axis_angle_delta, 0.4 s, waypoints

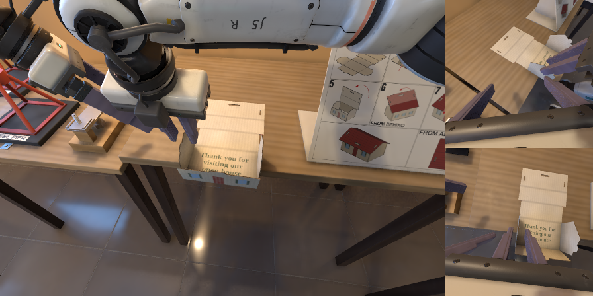R 432 91 96, 36 -4 -93, -12 -99 0, 30. L 480 193 118, 25 -53 -81, -81 -57 13, 127. Base. Head 2 49. Camera 148 3 382, 66 3 -75, 4 -100 0

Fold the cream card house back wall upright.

right position: 1.0 -0.2 -3.0; rotation: -0.92 0.34 0.22 0.4; gripper: 0.0
left position: 2.6 -1.9 -2.0; rotation: -0.31 -0.20 -0.93 16.1
base: 0.0 0.0 0.0
